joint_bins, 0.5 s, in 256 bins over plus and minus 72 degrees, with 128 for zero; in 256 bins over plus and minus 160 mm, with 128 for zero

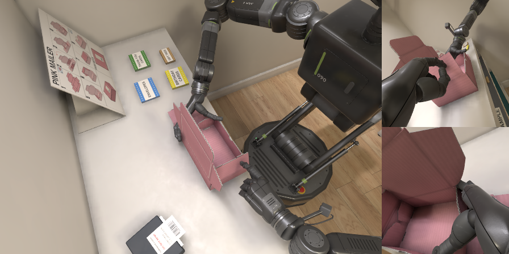R joints 75 67 -85 115 59 -14 98, 518 -139 51, 7 91 -41, 98 -14 -14, 96, tips 16 -35 108, 21 127 110, 4 128 111, -13 128 107, -30 123 87. L joints 70 50 -62 92 137 -55 -71, 504 98 76, 2 -59 -81, -3 81 -59, 0, tips 32 -78 94, 29 -109 122, 5 -40 64, -10 -38 59, -22 -37 54. Torso joints 183. Base. Camera 731 202 781, -23 -45 -86, -85 52 -5

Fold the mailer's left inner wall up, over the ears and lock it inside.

128 128 128 128 128 128 128 255 128 129 129 128 128 128 128 128 128 128 128 128 128 128 128 131 124 124 126 128 128 128 0 128 128 128 127 129 128 128 128 128 128 128 128 128 128 128 128 128 128 128
